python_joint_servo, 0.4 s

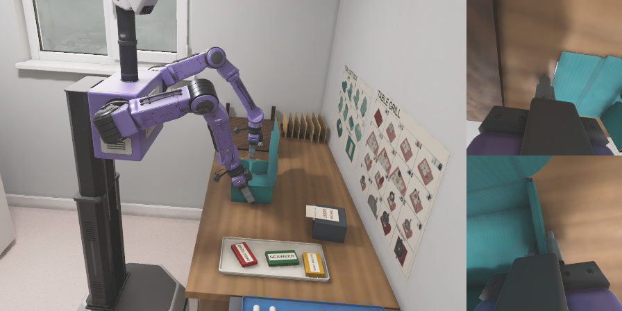R joints 114 -9 32 97 -99 -42 128, 520 -12 23, 50 -1 -87, 3 -100 3, 14. L joints 119 27 0 85 -14 -40 9, 513 402 18, -1 0 -100, 4 -100 0, 0. Torso joints 792. Base. Camera 497 -1323 835, -4 90 -43, 100 7 6
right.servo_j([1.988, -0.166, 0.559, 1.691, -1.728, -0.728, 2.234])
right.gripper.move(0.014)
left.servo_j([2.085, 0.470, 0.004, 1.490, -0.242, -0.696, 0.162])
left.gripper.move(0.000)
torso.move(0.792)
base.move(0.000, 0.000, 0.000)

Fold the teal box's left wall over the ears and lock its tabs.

right.servo_j([1.962, -0.199, 0.540, 1.672, -1.772, -0.762, 2.298])
right.gripper.move(0.005)
left.servo_j([2.058, 0.441, 0.018, 1.485, -0.237, -0.677, 0.177])
